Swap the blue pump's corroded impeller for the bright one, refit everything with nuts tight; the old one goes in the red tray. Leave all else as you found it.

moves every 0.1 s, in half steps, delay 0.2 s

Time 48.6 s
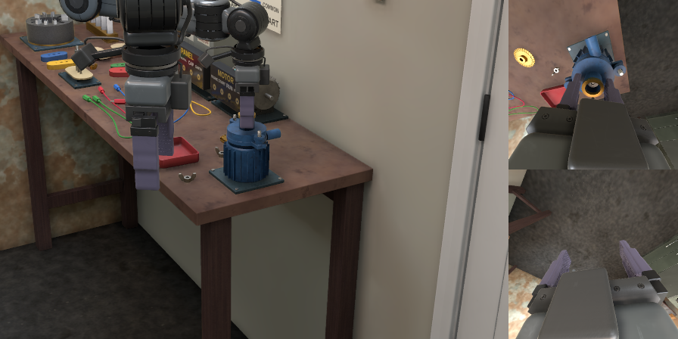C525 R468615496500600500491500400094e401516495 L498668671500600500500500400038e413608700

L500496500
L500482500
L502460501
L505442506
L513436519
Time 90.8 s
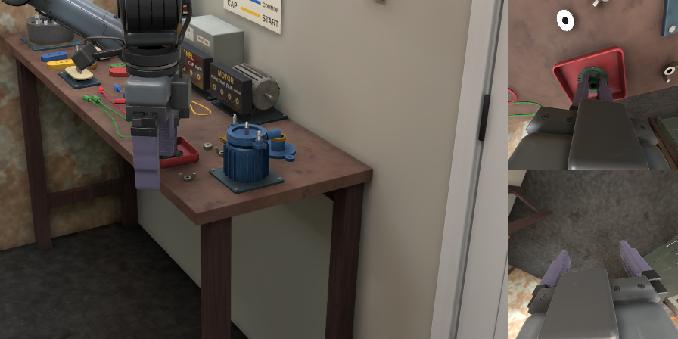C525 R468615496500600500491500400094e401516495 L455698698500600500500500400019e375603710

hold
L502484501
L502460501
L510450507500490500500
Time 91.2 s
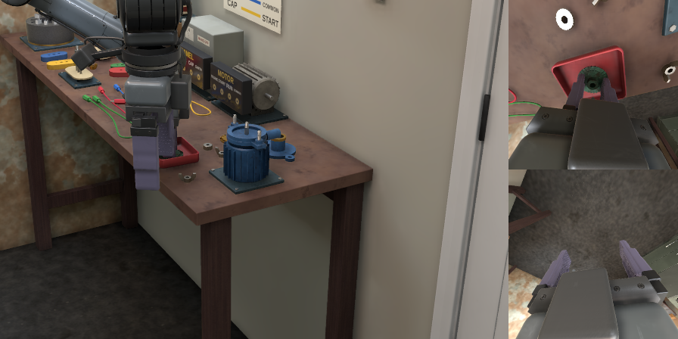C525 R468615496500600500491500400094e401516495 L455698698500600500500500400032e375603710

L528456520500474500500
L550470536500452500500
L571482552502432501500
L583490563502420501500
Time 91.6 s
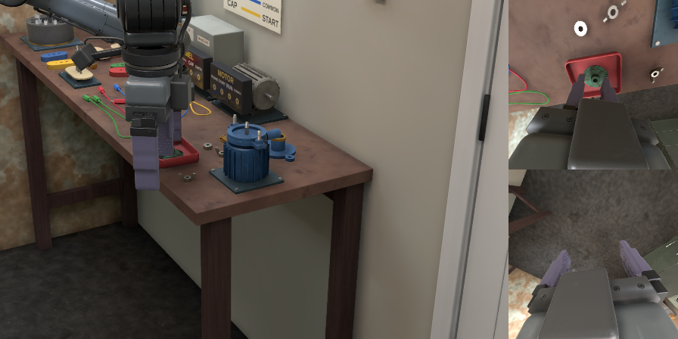C525 R468616496500600500491500400094e401516495 L461688702500600500520500402032e375603704

L590490567500414500500
L586496565500416500500
L583504563501420498500
L564512551503436500500
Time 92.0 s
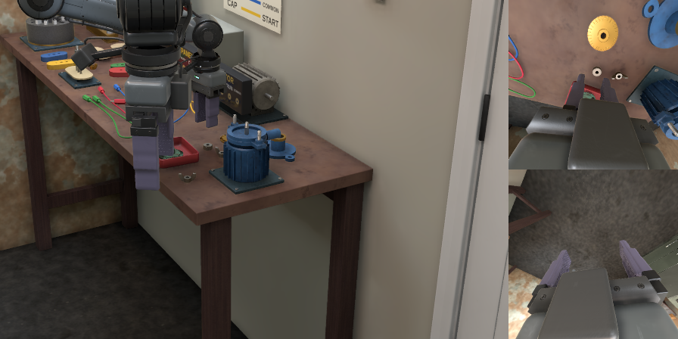C525 R468615496500600500491500400094e401516495 L477686715500600499569500428032e389607698

L538524530502462501500
L517524515500484500500
L505512504
hold
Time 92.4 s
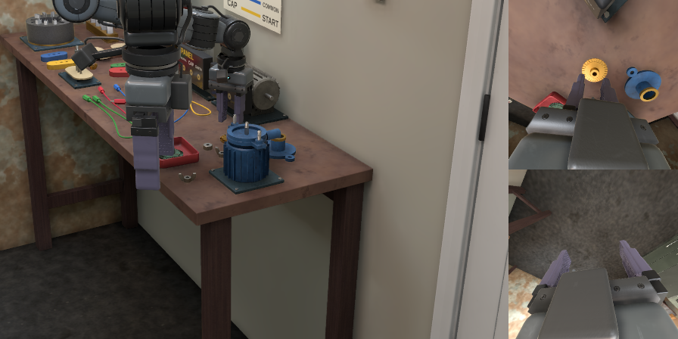C525 R468615496500600500491500400094e401516495 L490690724500600500593500462032e408608698

hold
hold
L500522500
L501542498
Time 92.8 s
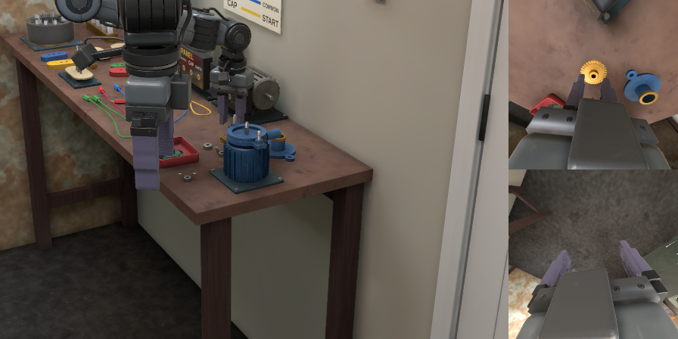C525 R468615496500600500491500400094e401516495 L490691724500600500592500462032e408608698

L502538497
L501526498
L498514499
hold
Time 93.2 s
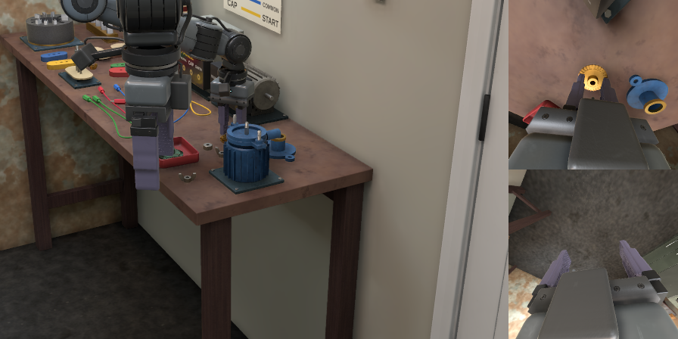C525 R468615496500600500491500400094e401516495 L490698724500600500592500462032e410608698

L502500501
hold
L500500500500498500468
hold
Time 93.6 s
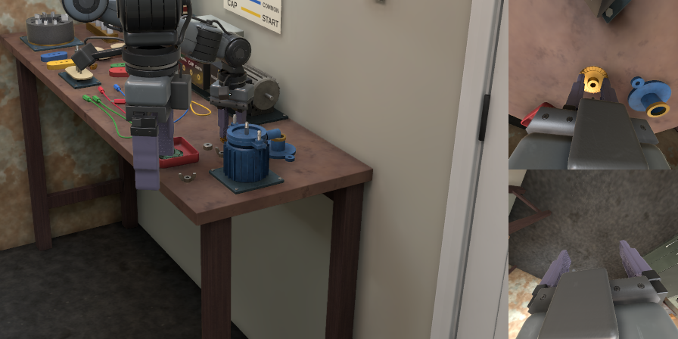C525 R468615496500600500491500400094e401516495 L490699724500600500592500462032e411608698

hold
hold
hold
hold
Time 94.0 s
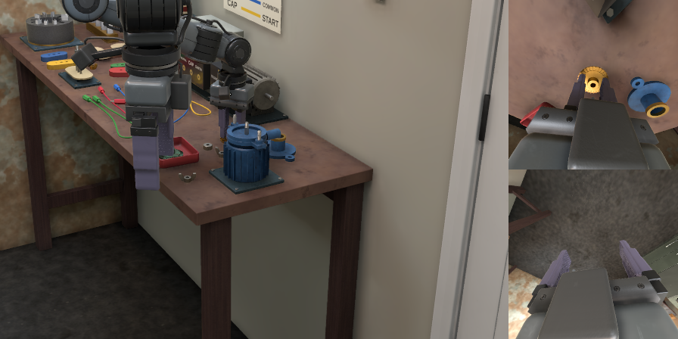C525 R468615496500600500491500400094e401516495 L490699723500600500593500463023e411608698

L500494500
L501470498
L503444490500494500500
L506426465502480501500
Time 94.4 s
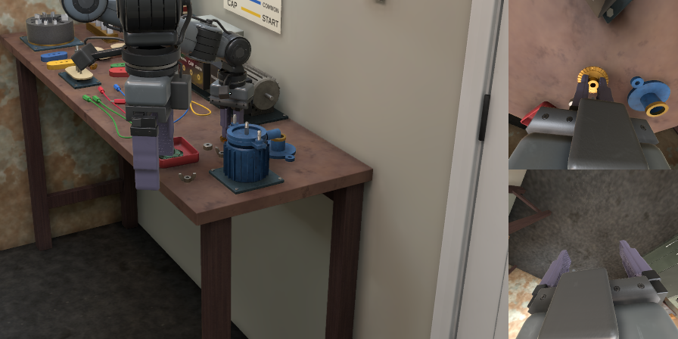C525 R468615496500600500491500400094e401516495 L490698723500600500593500463020e411608698

L510418438500468500500
L513418421500460500500
L515418415500454500500
L516420410500454500500
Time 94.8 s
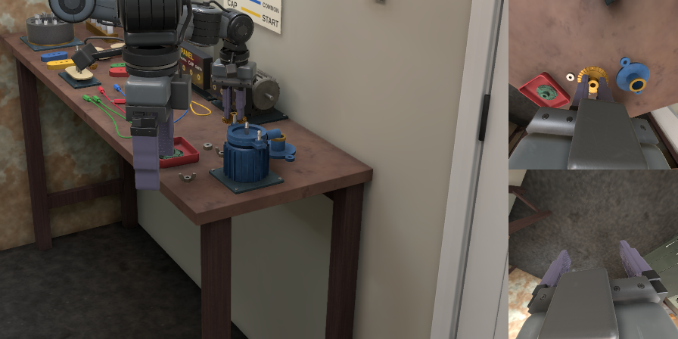C525 R468615496500600500491500400094e401516495 L492681714501600500598499480020e406608697

L515424407499454502500
L516436403499452502500
L518450397500452500500
L517474399500456500500
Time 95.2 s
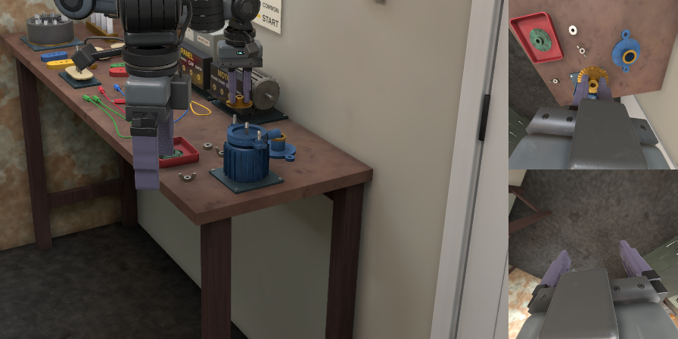C525 R468615496500600500491500400094e401516495 L495664693500600500599500516020e408608706

L516498413499464502500
L511522441499476502500
L506534472498488499500
L501526491
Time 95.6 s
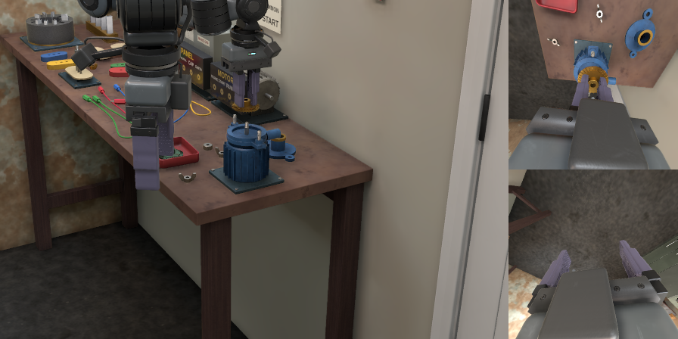C525 R468615496500600500491500400094e401516495 L498660673500600500590500545020e420607707

L501512498
L502504501
hold
L500502500
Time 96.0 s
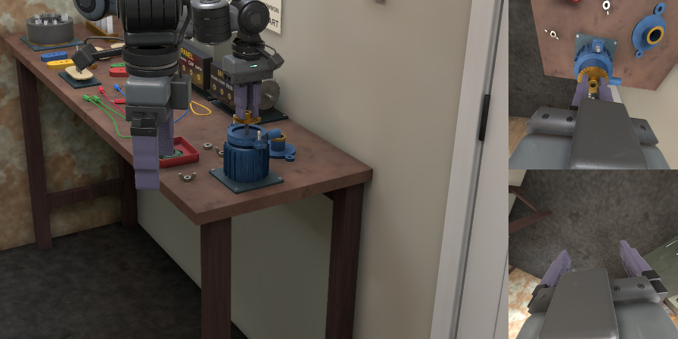C525 R468615496500600500491500400094e401516495 L498665671500600500588500547020e419607700

L502500501
hold
hold
L500500500
L500504500
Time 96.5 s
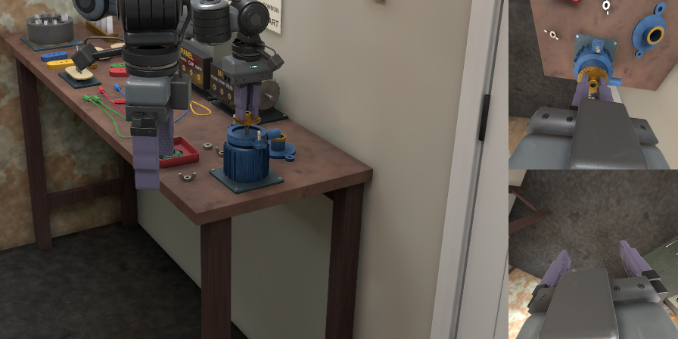C525 R468615496500600500491500400094e401516495 L498665671500600500588500547020e419607700

L500508500
L500508500
L500508500
L500510500
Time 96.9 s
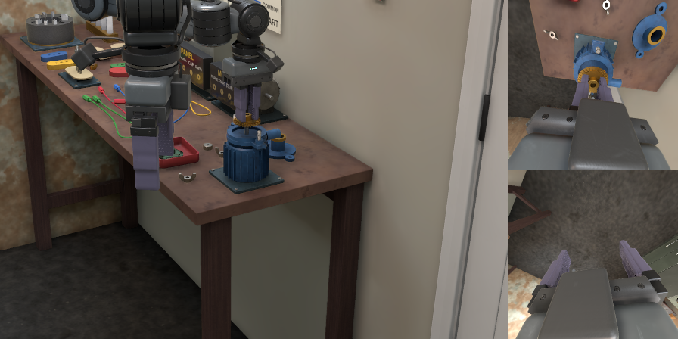C525 R468615496500600500491500400094e401516495 L498667671500600500588500547020e419607698

L500512500
L500510500
L500510500
L500510500
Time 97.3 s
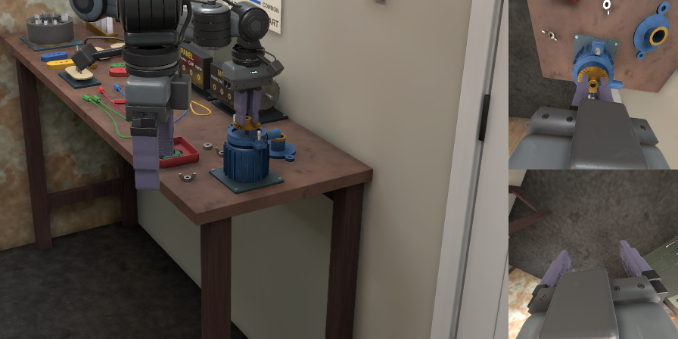C525 R468615496500600500491500400094e401516495 L498669671500600500588500547020e418607697

L500510500
L500510500
L500510500
L500510500
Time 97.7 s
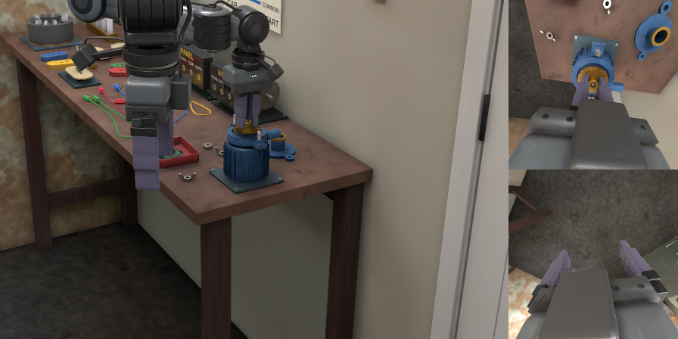C525 R468615496500600500491500400094e401516495 L498671671500600500588500547020e418607695

L500512500
L500512500
L500510500
L500510500
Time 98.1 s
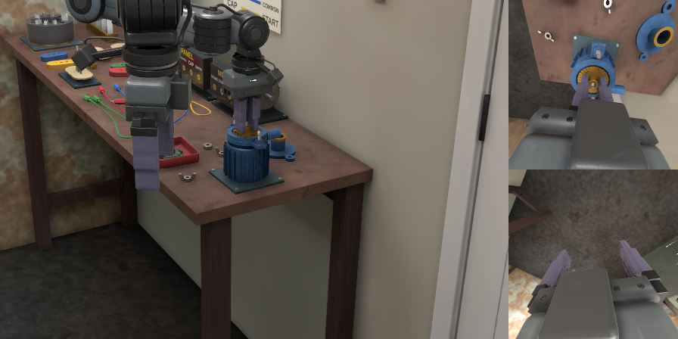C525 R468615496500600500491500400094e401516495 L498673671500600500588500547020e417607693

L500514500
hold
L500500500
hold
hold
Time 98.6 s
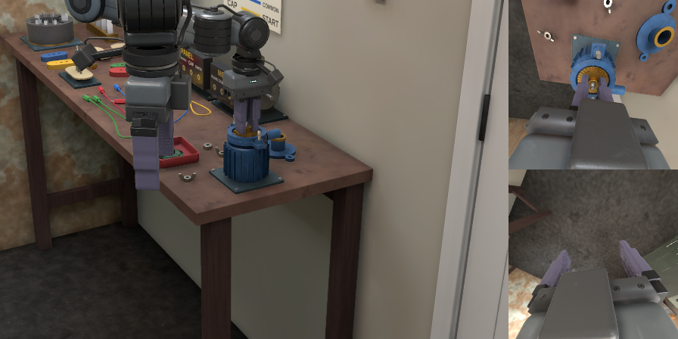C525 R468616496500600500491500400094e401516495 L498673671500600500588500547020e417607693

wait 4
L500502500500500500512
hold
hold
hold
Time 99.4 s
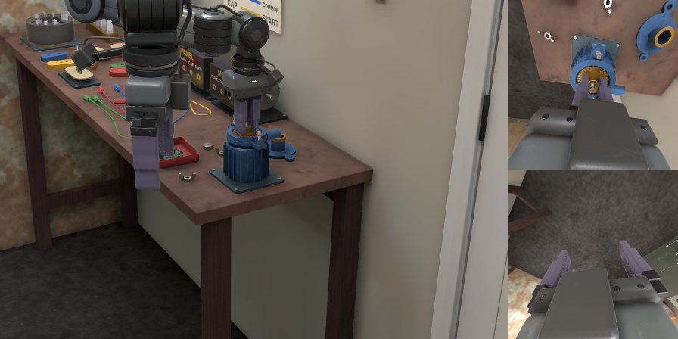C525 R468615496500600500491500400094e401516495 L498673671500600500588500547020e417607693

hold
hold
hold
Le496500509
hold
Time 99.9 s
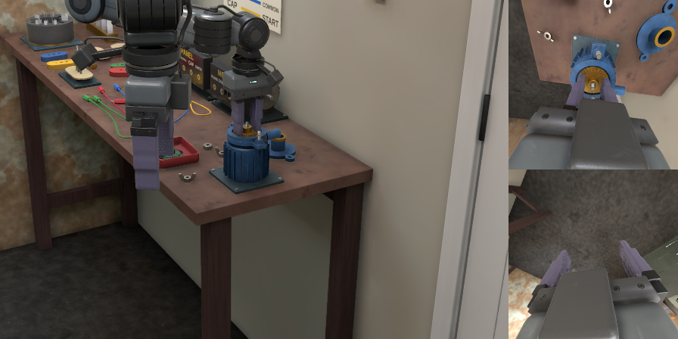C525 R468615496500600500491500400094e401516495 L498673671500600500588500547032e417607693

Le491502516
L501500498500500500500
Le489502515
L501486498
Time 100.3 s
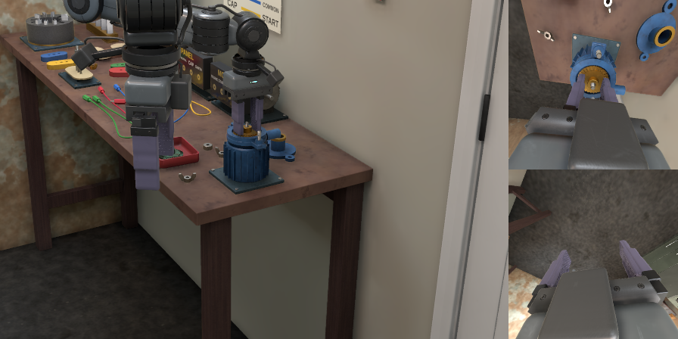C525 R468616496500600500491500400094e401516495 L498673671500600500588500547032e416608695

L498458503
L497444508
L488452521
L478474534
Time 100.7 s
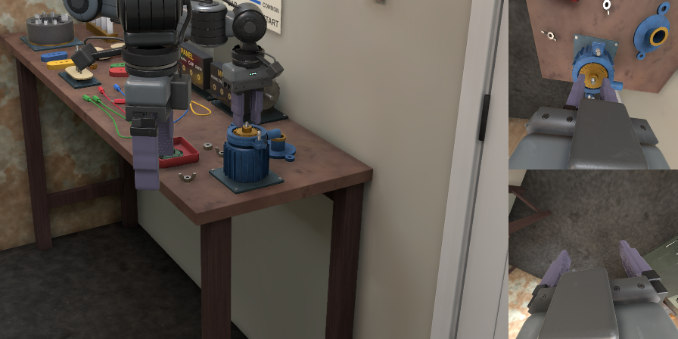C525 R468615496500600500491500400094e401516495 L498666671500600500588500547032e415608701

L474500546
L468524558
L456546574
L449560587
